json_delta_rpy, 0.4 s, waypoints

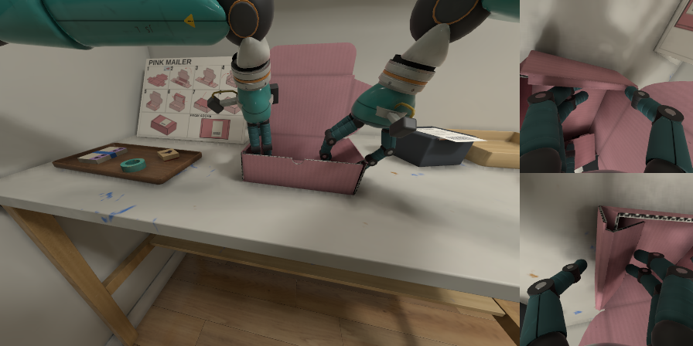R 551 -90 842, 23 22 -95, -14 97 19, 61, tips 0 -37 145, 12 46 145, -12 36 146. L 576 101 864, 51 3 -86, 82 30 50, 53, tips 0 36 146, 12 -34 146, -12 -34 147. Base. Head 12 28. Camera 190 19 988, 86 18 -47, 21 -98 0

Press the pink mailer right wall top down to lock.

{"right": {"position": {"x": 5.4, "y": 4.5, "z": 12.0}, "rotation": {"roll": 2.2, "pitch": -5.8, "yaw": 8.0}, "grip": 0.42, "thumb": {"thumb_x": 0.0, "thumb_y": 0.6, "thumb_z": -0.1}, "index": {"index_x": 0.0, "index_y": -12.1, "index_z": 1.0}, "middle": {"middle_x": 0.0, "middle_y": -1.8, "middle_z": -0.2}}, "left": {"position": {"x": -0.8, "y": 0.1, "z": -8.0}, "rotation": {"roll": -0.4, "pitch": 1.4, "yaw": 0.2}, "grip": 0.30, "thumb": {"thumb_x": 0.0, "thumb_y": -4.1, "thumb_z": 0.2}, "index": {"index_x": 0.0, "index_y": 0.3, "index_z": 0.1}, "middle": {"middle_x": 0.0, "middle_y": 0.4, "middle_z": -0.3}}, "base": {"forward": -0.2, "left": 0.0, "turn_left": 0.0}}
